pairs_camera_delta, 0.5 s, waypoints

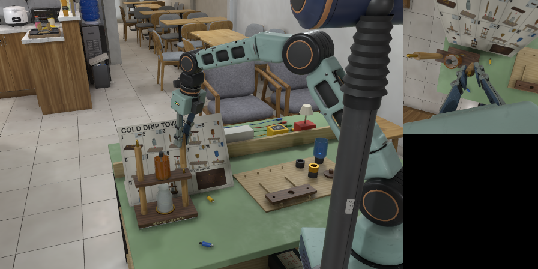R -65 16 1210, -16 81 56, 69 -32 65, 21. Base. Camera 805, -2 -91 -41

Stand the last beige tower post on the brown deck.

position x=+0 y=+12 z=+5 grip=-10 | base forward=+0 left=+0 turn_left=+0.0
